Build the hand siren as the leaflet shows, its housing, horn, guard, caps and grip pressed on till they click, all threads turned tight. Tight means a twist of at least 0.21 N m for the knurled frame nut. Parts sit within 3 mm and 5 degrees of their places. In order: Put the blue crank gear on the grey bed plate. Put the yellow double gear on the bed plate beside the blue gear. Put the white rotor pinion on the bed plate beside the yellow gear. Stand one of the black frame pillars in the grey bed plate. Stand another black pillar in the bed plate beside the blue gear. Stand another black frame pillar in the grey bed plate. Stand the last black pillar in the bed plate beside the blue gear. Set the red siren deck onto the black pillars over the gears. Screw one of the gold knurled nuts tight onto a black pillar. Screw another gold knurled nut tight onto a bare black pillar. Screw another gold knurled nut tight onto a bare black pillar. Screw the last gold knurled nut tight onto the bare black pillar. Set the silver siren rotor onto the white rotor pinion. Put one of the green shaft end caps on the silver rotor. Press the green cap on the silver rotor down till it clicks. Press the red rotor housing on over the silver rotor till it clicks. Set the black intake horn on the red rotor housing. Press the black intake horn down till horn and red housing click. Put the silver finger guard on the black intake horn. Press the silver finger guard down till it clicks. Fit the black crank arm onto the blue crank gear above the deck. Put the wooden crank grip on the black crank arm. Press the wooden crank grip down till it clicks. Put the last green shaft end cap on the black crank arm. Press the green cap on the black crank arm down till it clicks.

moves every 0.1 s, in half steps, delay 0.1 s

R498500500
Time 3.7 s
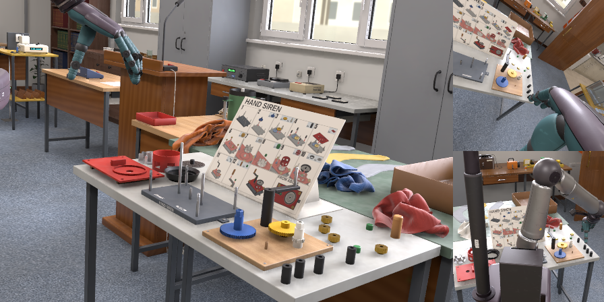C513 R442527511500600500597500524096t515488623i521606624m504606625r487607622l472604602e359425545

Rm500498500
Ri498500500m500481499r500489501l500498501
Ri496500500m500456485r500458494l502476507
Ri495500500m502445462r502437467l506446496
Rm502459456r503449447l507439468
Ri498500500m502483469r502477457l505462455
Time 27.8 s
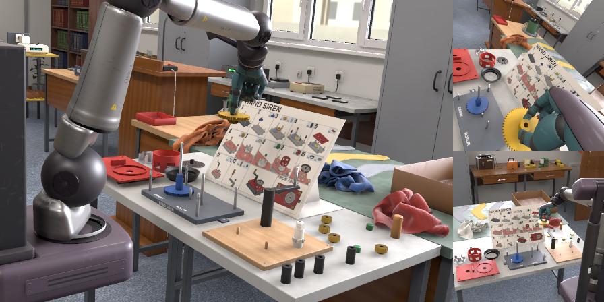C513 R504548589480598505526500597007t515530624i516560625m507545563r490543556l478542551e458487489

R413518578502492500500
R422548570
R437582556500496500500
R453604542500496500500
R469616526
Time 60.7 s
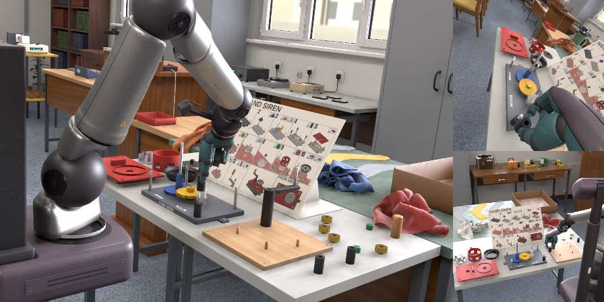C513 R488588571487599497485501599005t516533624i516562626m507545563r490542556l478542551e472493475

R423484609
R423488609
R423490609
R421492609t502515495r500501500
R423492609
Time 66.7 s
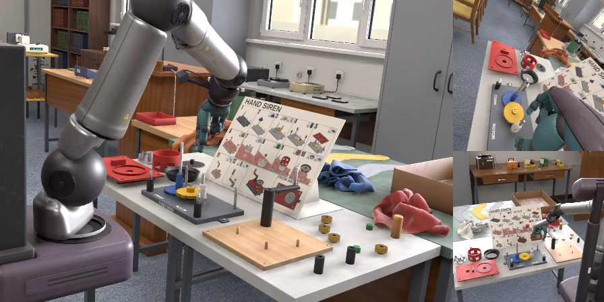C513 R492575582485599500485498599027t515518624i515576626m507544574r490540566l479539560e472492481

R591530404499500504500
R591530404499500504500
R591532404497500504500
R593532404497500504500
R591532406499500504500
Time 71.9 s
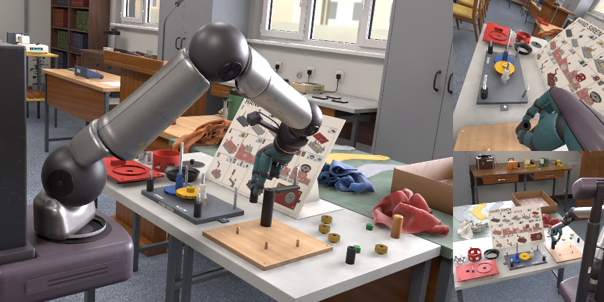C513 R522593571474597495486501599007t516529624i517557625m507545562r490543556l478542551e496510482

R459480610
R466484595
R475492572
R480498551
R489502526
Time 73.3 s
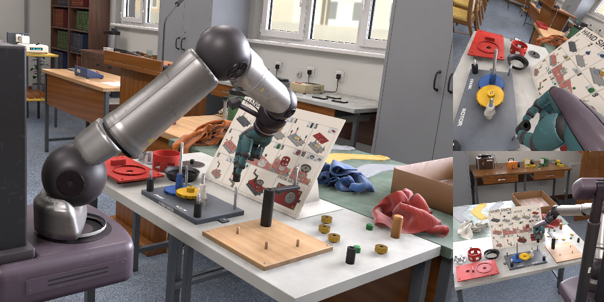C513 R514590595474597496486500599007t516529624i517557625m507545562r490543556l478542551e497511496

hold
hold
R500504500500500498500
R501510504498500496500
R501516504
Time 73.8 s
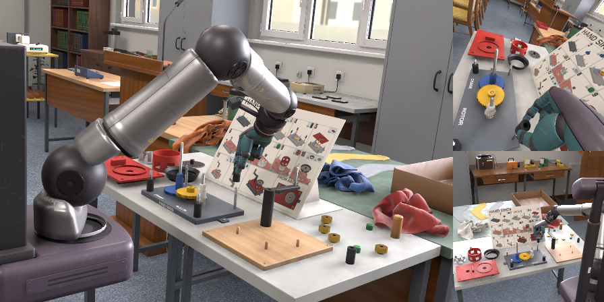C513 R514591595475597496486501599007t517529624i517557625m507545562r490543556l478542551e497511496

R501516504498500496500
R500516502
R498514500
R498512500
R498512498
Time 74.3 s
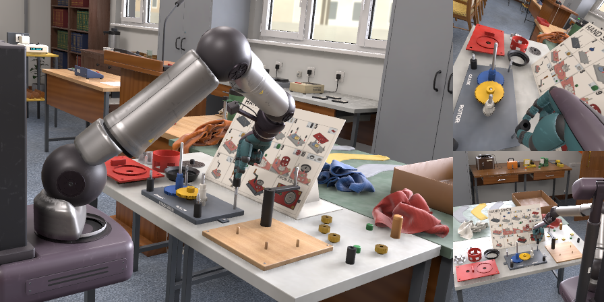C513 R514594596477597494486502599007t517529624i517557625m507545562r490543556l478542551e498512498

R500516498
R500520498
R500528498
R498534498
R498542498
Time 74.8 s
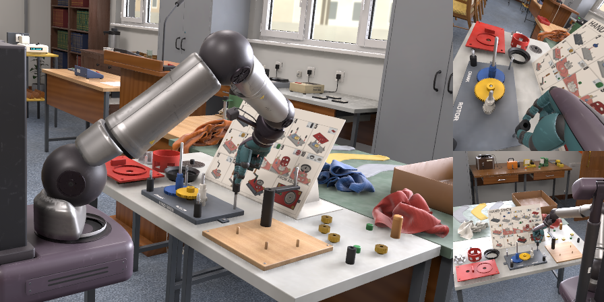C513 R514599596477597494486502599007t517529624i517557625m507545562r490543556l478542551e500514498

R498544498
R500542498t501517495i501486495
R498534498
R498528498
R498520498
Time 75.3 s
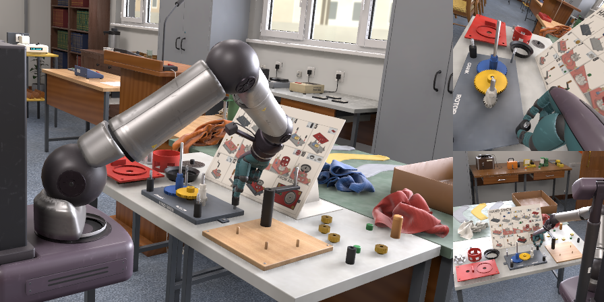C513 R514608596477597494486502599007t516530624i516558626m507545562r490543556l478542551e503518499

hold
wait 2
Rt502512496i502488496
R500498498t501504499i501496499
Rt500499500i500501500
R500494498t500497500i500503500
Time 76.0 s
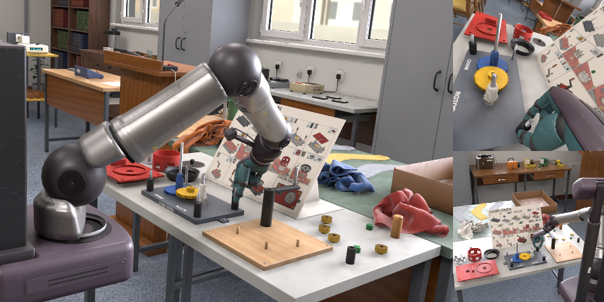C513 R514610596477597494486502599008t516529624i516559626m507545562r490543556l478542551e503519500

R500480498t500495500i499505500
R503460496t500486500i499518499m500499505r500498504l500499504
R512438486t499490500i499515499m500499504r500499504l500499503
R523424475t499495500i500510500m499499507r500498507l501498505
R541420457t499501500i500502500m499500506l500500503
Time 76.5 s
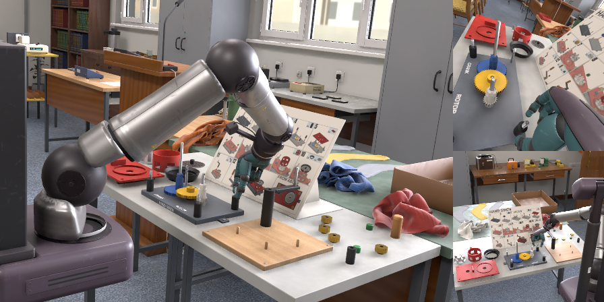C513 R515603595477597494486502599027t516517624i515575625m507544566r490541560l478541554e501515497

R557424438m500500506r500499505l500500503
R569432425t500501500m500500504r500500502l500500502
R577438420500504500500r500500502
R580446415500506502500l500500501
R582454413500510502500m500500501l500500501
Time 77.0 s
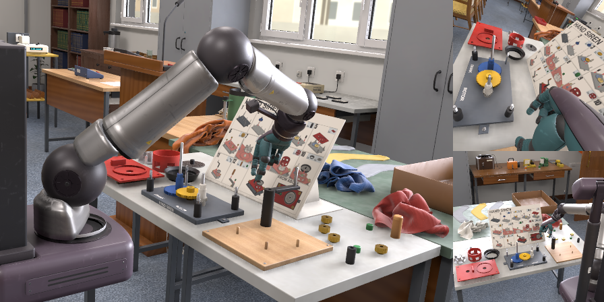C513 R529588581477597495487502599026t515518624i515575625m506544573r490540565l478540558e498511487

R583466411500510502500
R585480409500510502500
R585498409500510502500
R585512409502510502500l501499501
R583528409502512500500
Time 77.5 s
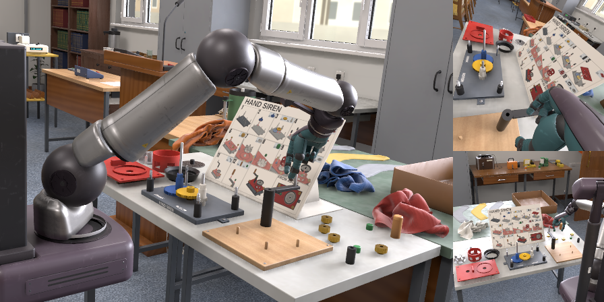C513 R547582562475597497494501600026t515518624i515576625m506543574r490540566l478540558e500514479

R580542411502512500500e530546464
R576554416500510500500e534554469
R573562420500508502500
R569564425
R565564425
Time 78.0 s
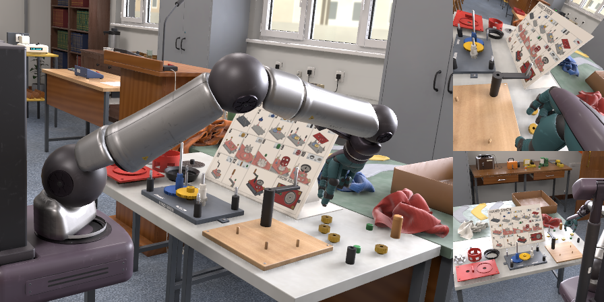C513 R565593543474597501502500600026t515518624i515576625m506543574r490540566l479539559e507525472

R558558434
R550550445
R537540459
R525532471
R512518484
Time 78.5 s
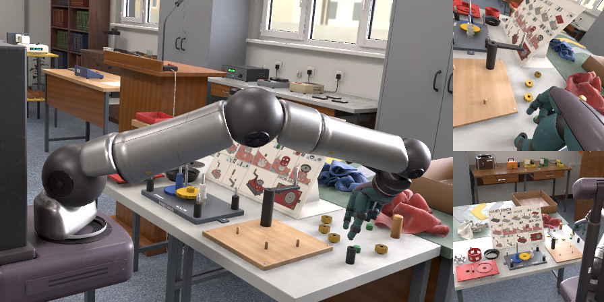C513 R577605530474596501503500600026t515518624i515576625m506543574r490540566l479539559e513537471

R503508494
hold
hold
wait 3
R496496502
hold
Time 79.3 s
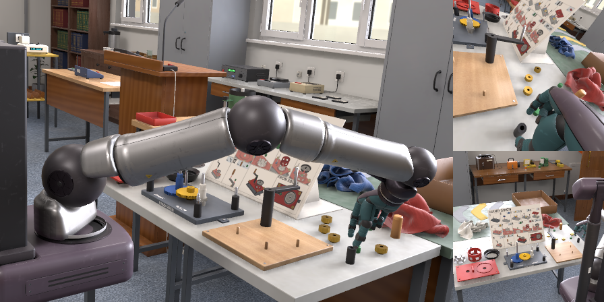C513 R578606529474597501502500600026t515518624i515576625m506543574r490540566l479539559e513538471

hold
hold
hold
R498510498t500505500i500495500
R498522498
R498532498500500498500t500505500
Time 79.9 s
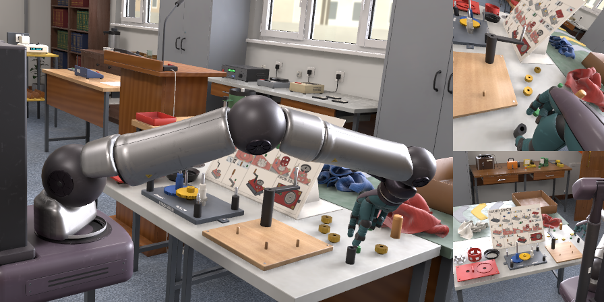C513 R578608529474597501502500600021t515522624i515572625m506543574r490540566l479539559e514538471

R498532500t500504500i500495500
R498524500t500504500
R498516498t500504500i500495500
Rt500504500i500495500
R498502500t500504500i500495500
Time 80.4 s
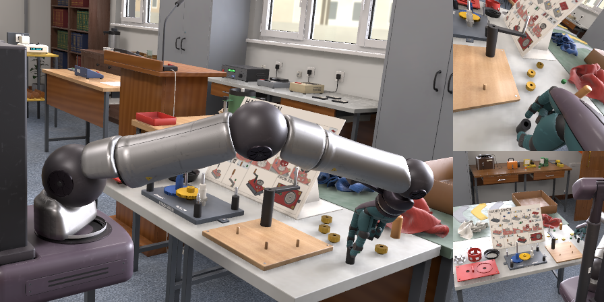C513 R578613529475597500502500600012t515527624i515566625m506543574r490540566l479539559e514540471

Rt500504500i500495500
Rt500504500i501495500
Rt500502500i501495500
Rt500505498i501495498m500500499
Rt501511496i501490496m500500497r500500497l500500498
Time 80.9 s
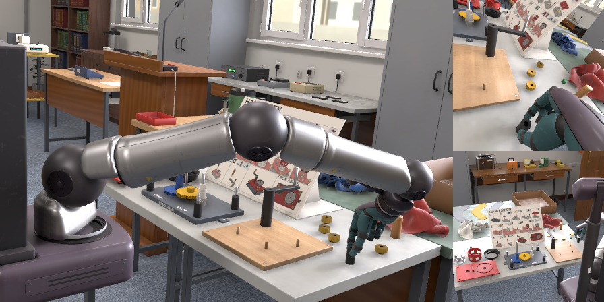C513 R578613529475597500502500600007t515530625i516561626m506544574r490540566l479539559e514540471

R496496501t501517494i502486494
R487484506t501516495i502486495m500500497r500500497l501500497
R475470513t501514496m500500497r500500497
R453462526m500500497r500500497l501501497
R434460539m500500497r500500497
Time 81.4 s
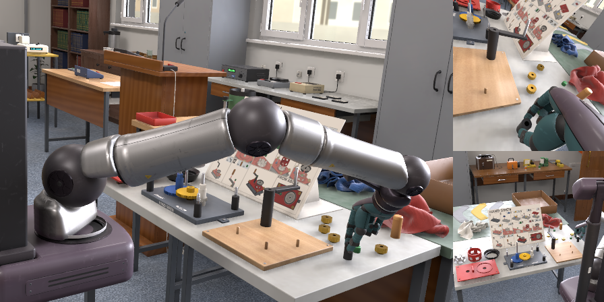C513 R574610531475597500502500600006t516531624i516560625m506544569r490540561l479539556e512536470

R416458551
R404456556m500500497r500501497l500500498
R397452561
R393452562m500500497l500500498
R393452564m500500497r499501498l500501498
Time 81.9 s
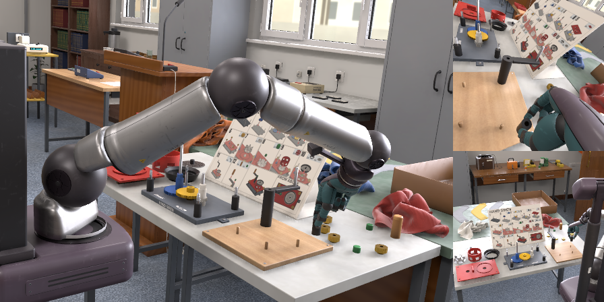C513 R554600543475597500502500600006t516531624i516561625m507544565r491541558l479540553e502520469

R395454564
R395456566e455446510
R398458569m500501499r500502499l500501500
R398460573
R401464579
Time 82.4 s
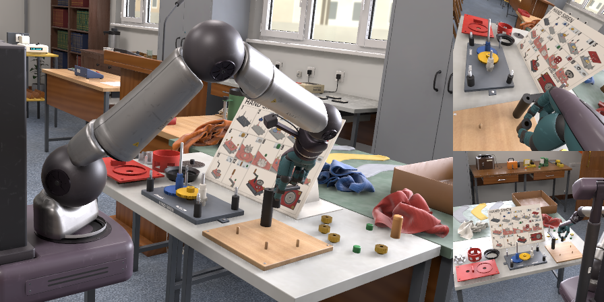C513 R532591558475597500502500600006t516531624i516561625m507545563r490543556l478542551e492507472

R404468583
R408474586
R411478592
R415482595
R418486601
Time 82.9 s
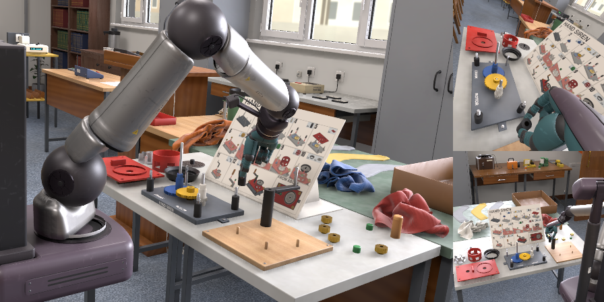C513 R512585578475597500502500600006t516531624i516561625m507545563r490543556l478542551e486500481

R422492603
R427496606
R433502609
R437506611
R440508612
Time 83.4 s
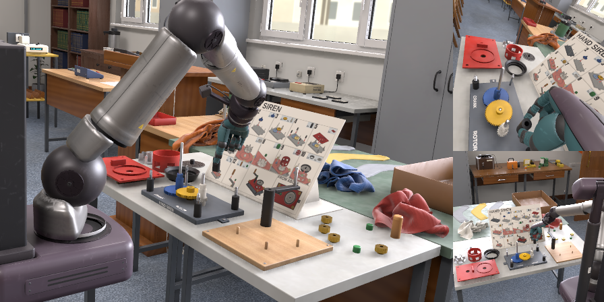C513 R497585601475597500502501600006t516531624i516561625m507545563r490543556l478542551e485500498

R442510614
R444510614
R446510612
R447510606
R452508595
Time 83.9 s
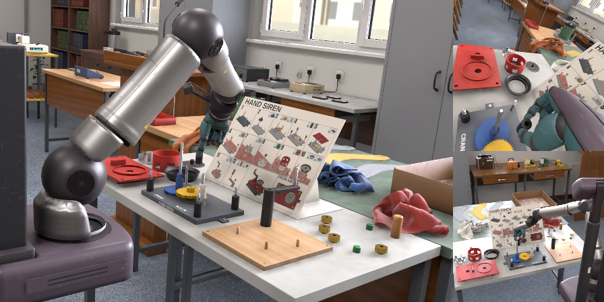C513 R485588626474597500502501600006t516531624i516561625m507545563r490543556l478542551e484506518

R458508580
R469508560
R479510541
R489506522
hold
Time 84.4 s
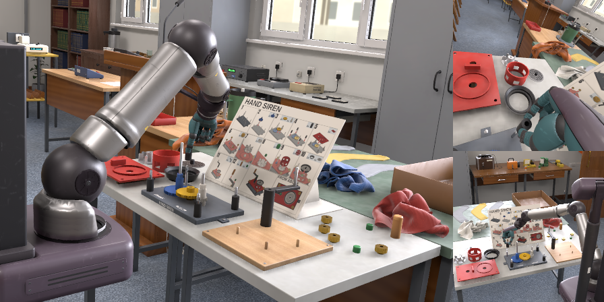C513 R478590640475597500502500600006t516531624i516561625m507545563r490543556l478542551e482510530

hold
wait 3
R501498496
R501498494
hold
hold
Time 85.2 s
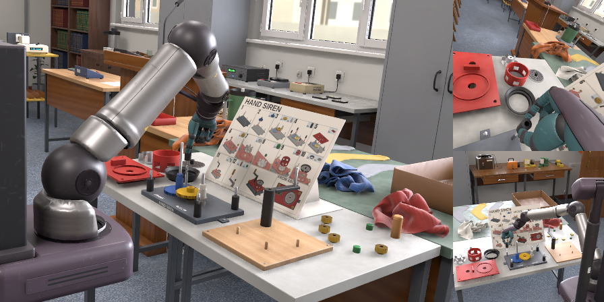C513 R478590640475597500502500600006t516531624i516561625m507545563r490543556l478542551e482510530

hold
R500504498
R500510498
R500514498502500500500
R500514498
R499512496
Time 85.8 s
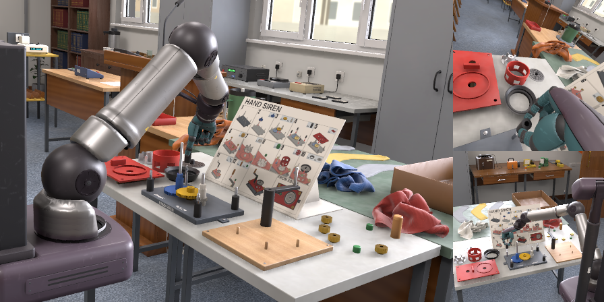C513 R478593640475597501502500600006t516531624i516561625m507545563r490543556l478542551e483511530

R499512496
R499512496
R500512498
R500516498
R500520498
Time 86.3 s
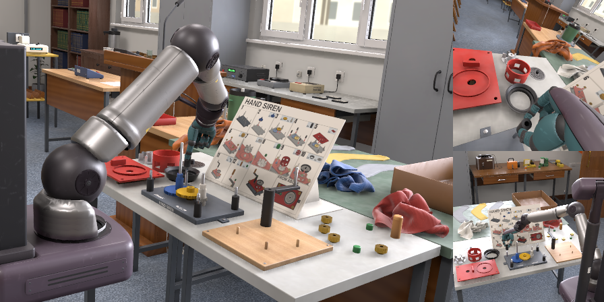C513 R478596640475597501502499600006t516531624i516561625m507545563r490543556l478542551e483512531

R499528496
R499534496
R499540496
R500542498
R500540498
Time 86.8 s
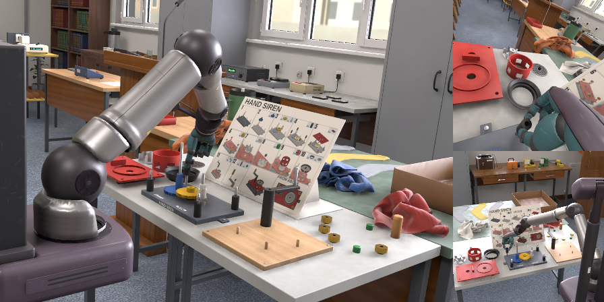C513 R478604640475597501502500600006t516531624i516561625m507545563r490543556l478542551e485515532

R500534498
R500528498
R500520498
R500510498
hold
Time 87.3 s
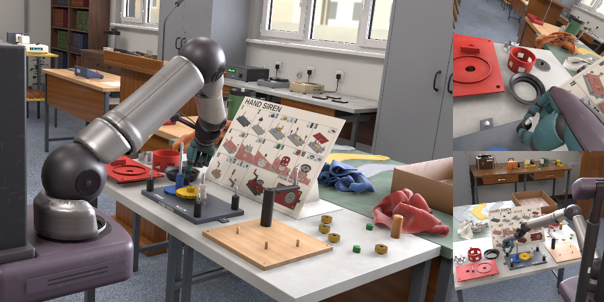C513 R478610640475597501502499600006t516531624i516561625m507545563r490543556l478542551e487518534

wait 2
Rt501507498i501493498
Rt500501500i500499500
Rt500498500i500502500
R500494498t500496500i500504500
R499480496t500492500i500508500m500500502r500499502l500499501
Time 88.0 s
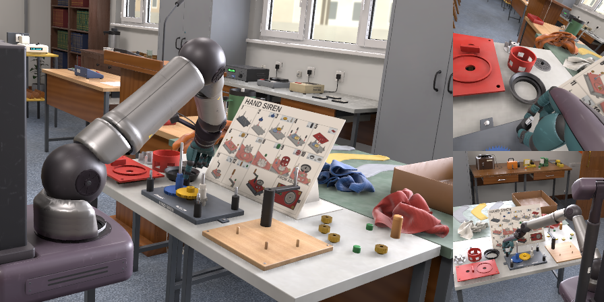C513 R478610640475597501502499600009t516529624i516563625m507545563r490543556l478542551e487518534

R500462498i500508500m500497504r500497503l500500503
R500442498m500499508r500499505l500499503
R500426498t499499500m500499507r500499503l501498506
R499412496m500500506r500500502
R500400498i499500500m500500504r500499505l500500503
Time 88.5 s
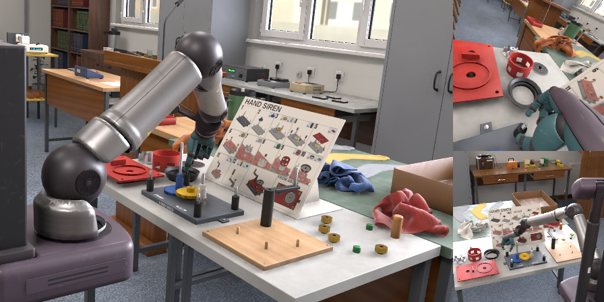C513 R478600640475597501502499600019t515522624i516571625m507543571r490541561l478540556e484513531

R500398498l500500502
R500404498r500500504
R499416496
R499432496r500500501
R499456496
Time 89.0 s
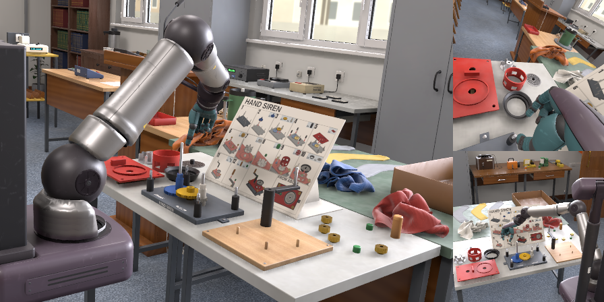C513 R478580640475597501502499600019t515523624i515571625m507543574r490540566l478539559e479506527

R500478498
hold
hold
hold
Rt500499500i500501500
Rt500493501i500510500m499502505r500500501
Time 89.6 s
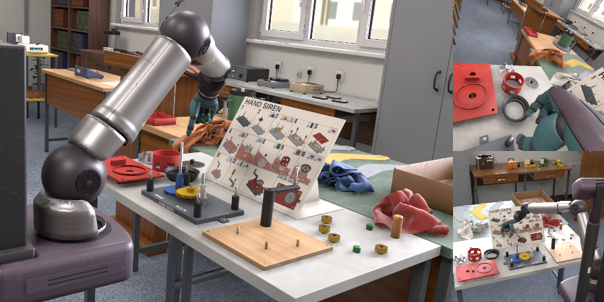C513 R478576640475597501502499600019t515523624i515571625m507543574r490540566l478539559e478506527

Rt500474501i500529497m498512524r499501514l501499507
Rt500456493i503543490m496546540r496524541l499506529
Rt498454485i503542485m497577530r494564545l495540545
Rt500467482i506531484m499574508r496587521l488577524
Rt500483487i504516490r500567497l492575497
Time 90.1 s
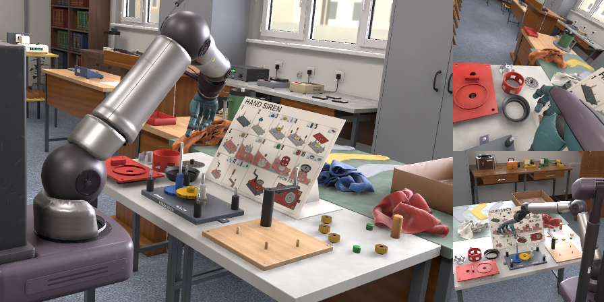C513 R478576640475597501502499600096t514470613i518623611m503614615r485598616l472577607e478506527

Rt501493493r503531489l495543482
Rm501504498r502509494l501516486
R498498498500502500500t501503503i500495505m501494505r501496504l503499501
R486494502498506500500t500510509i500490509m500490509r500494506l503498502
R472492505496512502500t500511508i500495503m500497501r500495505l501498502
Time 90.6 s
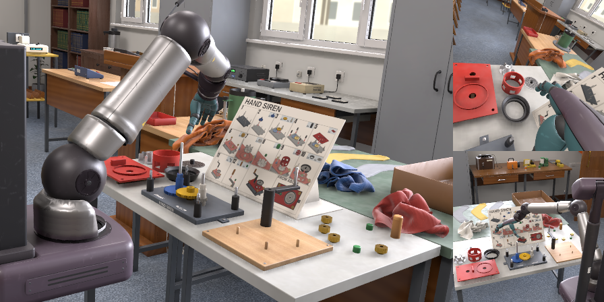C513 R478576640475597501504500600096t515468610i521625612m504625613r487626609l471619590e478505527

R449502512494520503500t500501501i500495504m500497503r500496503l501498502
R432518519494528503500t500500499i500497502m500497502r500496503
R415534529492534501500t500499500
R408542536490538501500t500502501
R407546546488540502500t500502501
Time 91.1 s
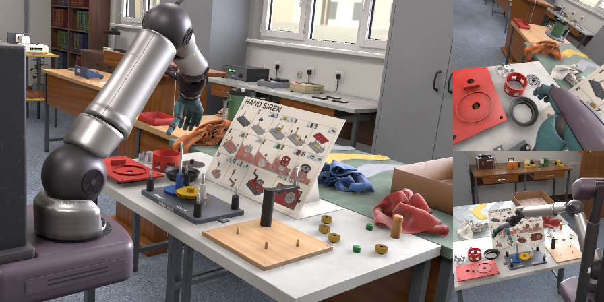C513 R463580645473596501524506597096t515472614i521619616m504620617r487620613l472617592e465502533

R408550552488540502500t500507503i500495502m500497501
R413550557488540502500t501526510i500485506m500491503
R413550561488540500500t500499500i501501500m500501500
R417550565488540498500t500493497
R418552567488540498500
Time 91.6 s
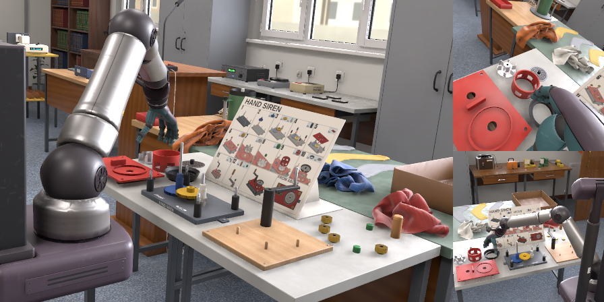C513 R444592658472596500551515584096t515479618i521616617m504618618r487620613l472617592e445509550

R420550567488540498500i500503498
R421550564488540498500
R429544559488536498500
R438540550490530497500
R454532538492524497500
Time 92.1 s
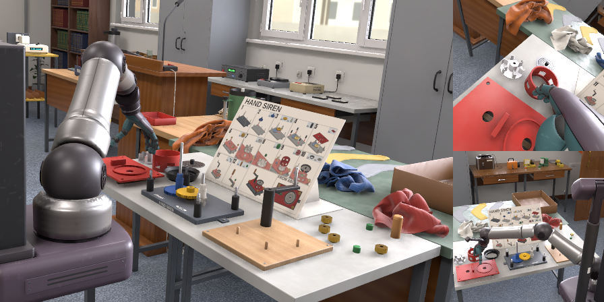C513 R428603673474596498573522565096t515474615i521619615m504620617r487620613l472617592e428531566

R467526524494518499500
R483516512
R492506503
hold
hold
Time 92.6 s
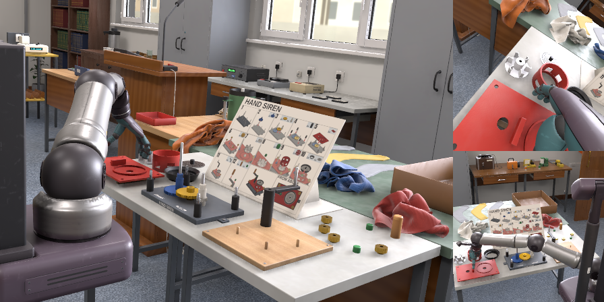C513 R423606676474597497578523558096t515474615i521619615m504620617r487620613l472617592e425543571

hold
R499510496
R499522496
R499532496
R499534496
R499528496502500498500
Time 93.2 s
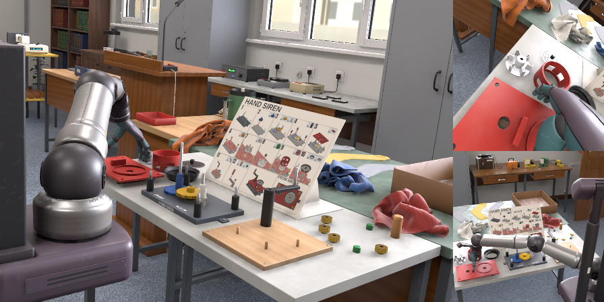C513 R423610676474596497578523558096t515474615i521619615m504620617r487620613l472617592e425544571

R499522496
R499516496
R499510496
R500506498
hold
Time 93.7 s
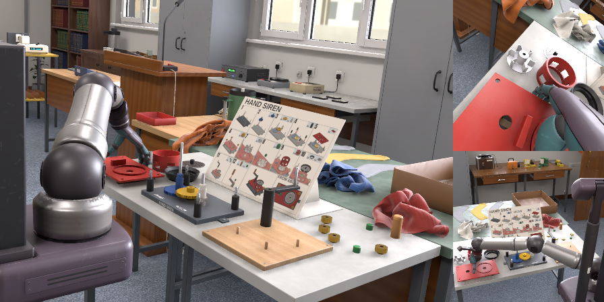C513 R423615676475597497578522558096t515474615i521619615m504620617r487620613l472617592e424544571

hold
hold
R501496496500500502500t500502502i500496503m500495504r500494504l500496504
Rt500505503
R501496496i500498502m500494504r500499500l500495504
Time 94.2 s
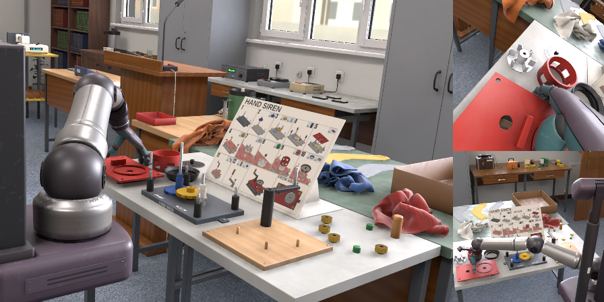C513 R424615676474597498578522558096t515476617i521617617m504617620r487618616l472614595e425545571

Ri500502499m500493504l500495504
Ri500502498m500493503l500496503
Rt500502501m500499500l500495503
Rt500502501r500501500l500493505
R499498496t500503502l500496503
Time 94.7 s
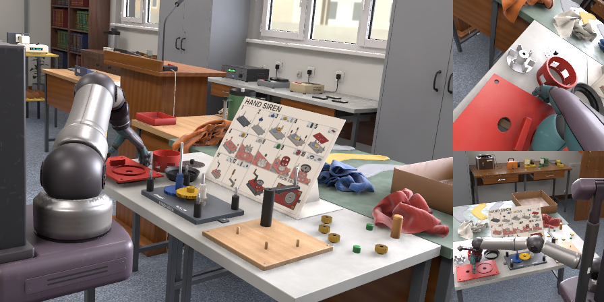C513 R424615676474597497578522558096t515481619i521619616m504614622r487619614l472607600e425544571

Ri500501500l500496503
Rt500504503l500496502
Rt500505503l500496503
Rt500505503
Rt500507503l500498501
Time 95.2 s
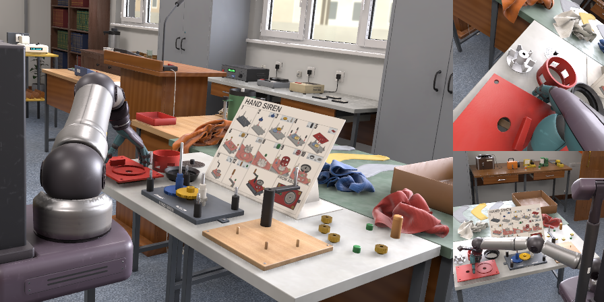C513 R424615676474597497578522558096t515486623i521620616m504614621r487619614l472603603e425544571

Rl499500500
Rt500505501l499501500
R500500498t500506501
Rt500502501
R502500498t500496500l500502499
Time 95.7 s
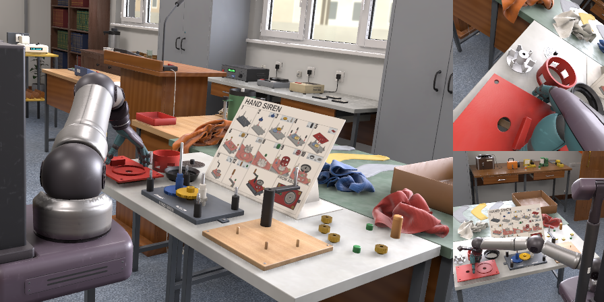C513 R424615676475597497578522558096t515495625i521620616m504615621r487619614l472603603e425545571

R502500498t500496499
Rt500503500
R502500500t500505500
Rt500499500
Rt500494499
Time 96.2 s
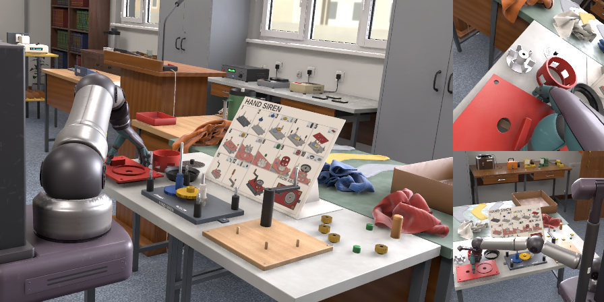C513 R424615677474597497578522558096t515494624i521620616m504614621r487619614l473605602e425545571

R502498498t500500499i499494503m500496501r500498501l499503498
Rt501528502i499481507m500488503r500495502l499501499
Rt502551498i499472508m500483503r500493503
Rt503553495i499474506m500482503r500493503
Rt502550494m500482502
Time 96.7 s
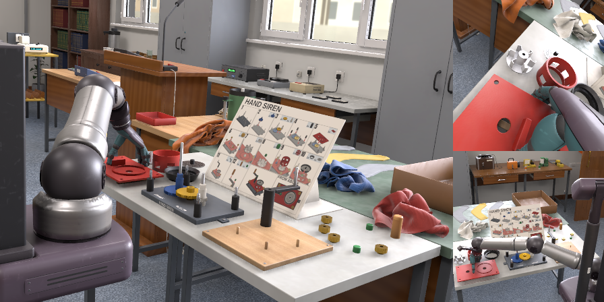C513 R424615677475597497578522558096t515500625i521612619m504611623r487614617l473604602e425545571

Ri500473505r500495502l499501500
Rm501481502
Rt501547494
Rl500498501
hold
hold
